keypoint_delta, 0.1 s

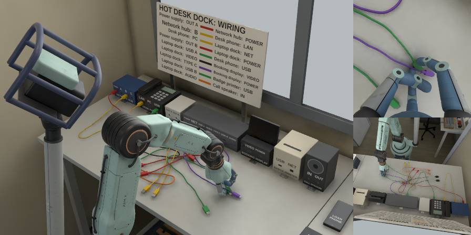R 93 1158 1186, 21 95 24, 75 0 -67, 29, tips 0 28 102, 17 9 146, -17 9 146. Base. Camera 1179, -4 58 81, 100 7 0

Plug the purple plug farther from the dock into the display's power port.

R500498498493502501500502496t500500499i500500500m500499500 B500500500
